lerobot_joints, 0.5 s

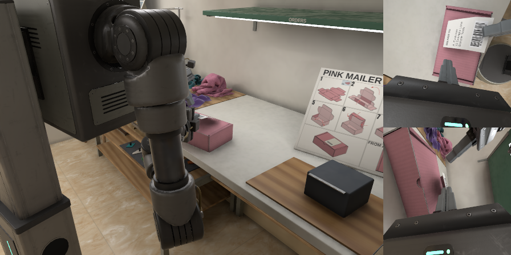R joints -3 11 -56 121 43 -26 -100, 463 -40 111, 95 29 -14, 14 3 99, 0. L joints 84 25 -94 102 -58 -10 68, 540 48 125, 17 -42 -89, -98 5 -21, 0. Torso joints 759. Base. Camera -289 -658 526, 69 59 -42, 64 -77 -2
{"right_j1.pos": -2.8, "right_j2.pos": 11.2, "right_j3.pos": -55.7, "right_j4.pos": 120.7, "right_j5.pos": 43.2, "right_j6.pos": -25.6, "right_j7.pos": -99.7, "right_grip.pos": 0, "left_j1.pos": 83.8, "left_j2.pos": 24.6, "left_j3.pos": -93.7, "left_j4.pos": 101.7, "left_j5.pos": -58.2, "left_j6.pos": -10.2, "left_j7.pos": 67.6, "left_grip.pos": 0, "t1.pos": 758.6, "forward.pos": 0.0, "left.pos": 0.0, "turn_left.pos": 0.0}

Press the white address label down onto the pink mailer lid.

{"right_j1.pos": -3.0, "right_j2.pos": 11.6, "right_j3.pos": -55.6, "right_j4.pos": 118.3, "right_j5.pos": 42.4, "right_j6.pos": -24.8, "right_j7.pos": -96.8, "right_grip.pos": 0, "left_j1.pos": 83.1, "left_j2.pos": 18.5, "left_j3.pos": -93.9, "left_j4.pos": 96.5, "left_j5.pos": -58.0, "left_j6.pos": -11.0, "left_j7.pos": 68.2, "left_grip.pos": 0, "t1.pos": 758.8, "forward.pos": 0.0, "left.pos": 0.0, "turn_left.pos": 0.0}
